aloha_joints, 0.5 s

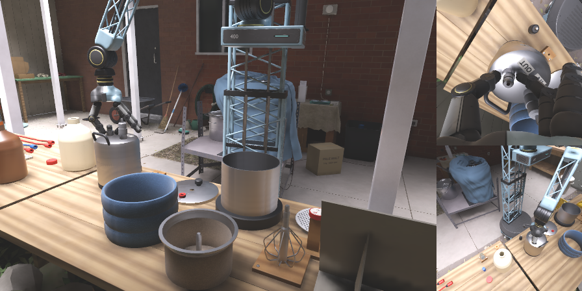R joints 26 68 -24 95 51 29 158, 543 -463 225, 0 0 -100, -49 87 0, 30, tips 0 -29 176, 30 111 168, 0 24 178, -30 112 168. Torso joints 823. Camera 1492 297 507, -91 -29 -29, -31 95 1
[0.453, 1.186, -0.418, 1.661, 0.894, 0.504, 2.751, 0.20, 0.000, -0.029, 0.176, 0.030, 0.111, 0.168, 0.000, 0.024, 0.178, -0.030, 0.112, 0.168, 0.823]

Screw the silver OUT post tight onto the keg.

[0.495, 1.171, -0.362, 1.658, 0.796, 0.472, 2.499, 0.23, 0.000, -0.030, 0.176, 0.030, 0.124, 0.159, 0.000, 0.028, 0.178, -0.030, 0.121, 0.160, 0.823]
